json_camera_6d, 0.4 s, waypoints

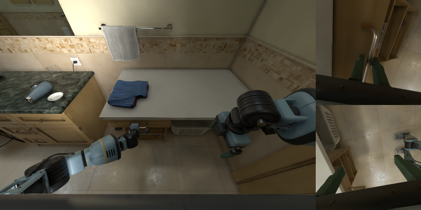R 243 140 423, 0 63 78, 2 78 -63, 110. L -147 164 770, -1 -10 99, -1 99 10, 19. Base. Head 0 46. Camera 1355, 0 -70 -72
{"right": {"position": [0.243, 0.140, 0.423], "rotation": [1.000, -0.012, 0.010, 0.016, 0.778, -0.628], "gripper": 0.110}, "left": {"position": [-0.147, 0.164, 0.770], "rotation": [1.000, 0.007, 0.016, -0.008, 0.995, 0.104], "gripper": 0.019}, "base": [0.000, 0.000, 0.000], "head": [0.001, 0.798]}

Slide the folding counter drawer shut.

{"right": {"position": [0.242, 0.140, 0.423], "rotation": [1.000, -0.012, 0.010, 0.016, 0.778, -0.628], "gripper": 0.110}, "left": {"position": [-0.147, 0.164, 0.767], "rotation": [1.000, 0.006, 0.016, -0.008, 0.995, 0.104], "gripper": 0.031}, "base": [0.000, 0.000, 0.000], "head": [0.001, 0.798]}
